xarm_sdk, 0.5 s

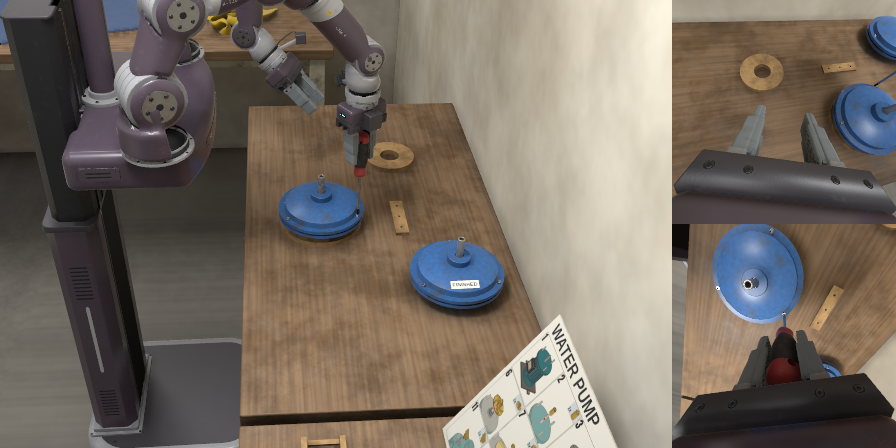R 446 -37 202, -1 -1 -100, 84 55 -1, 33. L 369 249 170, 68 -24 -69, -34 -94 0, 48. Base. Camera 261 -1403 1080, 8 79 -61, 100 -9 2
right.set_servo_cartesian([446.3, -36.5, 202.3, -179.5, 0.2, 123.2])
right.set_gripper_position(300)
left.set_servo_cartesian([368.6, 249.2, 169.7, -179.6, -46.0, -20.3])
left.set_gripper_position(432)
base.move(0.0, 0.0, 0.0)

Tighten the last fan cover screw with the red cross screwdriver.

right.set_servo_cartesian([443.0, -40.7, 201.9, -180.1, -0.4, 191.2])
right.set_gripper_position(213)
left.set_servo_cartesian([368.8, 249.3, 169.6, -179.6, -46.0, -20.3])
base.move(0.1, 0.0, 0.0)
